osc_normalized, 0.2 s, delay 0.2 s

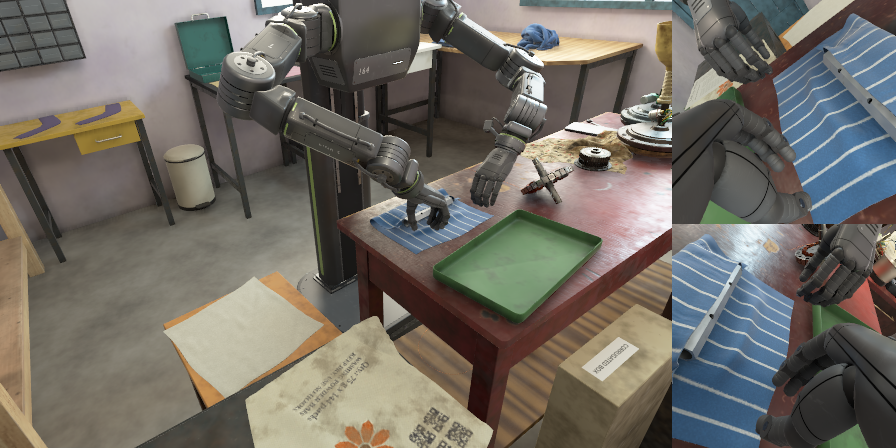R 464 -192 817, -7 0 -100, 24 97 -1, 26, tips 13 20 104, 17 59 105, 3 59 105, -10 59 102, -23 61 92. L 477 -9 818, -7 0 -100, -11 99 0, 27, tips 12 -20 104, 18 -59 105, 3 -59 106, -11 -59 102, -23 -61 92. Base. Camera 1007 -778 1305, -71 48 -52, 59 80 -7

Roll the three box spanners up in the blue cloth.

[0.001, -0.002, 0.000, -0.004, -0.006, 0.000, 0.35, 0.000, 0.000, 0.000, 0.000, 0.000, 0.000, 0.000, 0.000, 0.000, 0.000, 0.000, 0.000, 0.000, 0.000, 0.000, 0.000, 0.000, 0.000, 0.000, 0.000, 0.000, 0.33, 0.000, 0.000, 0.000, 0.000, 0.000, 0.000, 0.000, 0.000, 0.000, 0.000, 0.000, 0.000, 0.000, 0.000, 0.000, 0.000, 0.000, 0.000]
